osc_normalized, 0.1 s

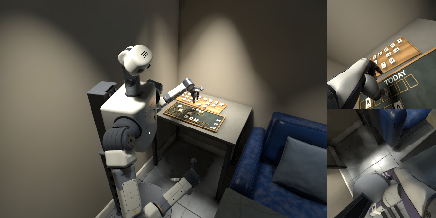R 285 -30 722, -74 26 -62, 68 25 -69, 96, tips 15 -12 123, 21 106 124, 4 106 125, -13 107 122, -28 104 102. L 299 676 888, 6 0 -100, -32 -95 -2, 27, tips 15 -18 124, 16 -75 125, 6 -44 73, -10 -40 64, -21 -39 59. Base. Camera 371 -682 1672, -21 81 -54, 97 24 -2

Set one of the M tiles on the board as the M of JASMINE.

[0.000, 0.000, 0.000, 0.000, 0.000, 0.000, -1.00, 0.000, 0.000, 0.000, 0.000, 0.000, 0.000, 0.000, 0.000, 0.000, 0.000, 0.000, 0.000, 0.000, 0.000, 0.000, 0.048, 0.070, 0.080, -0.006, -0.020, 0.010, 0.44, 0.000, 0.000, 0.000, 0.000, 0.000, 0.000, 0.000, 0.000, 0.000, 0.000, 0.000, 0.000, 0.000, 0.000, 0.000, 0.000, 0.000, 0.000]
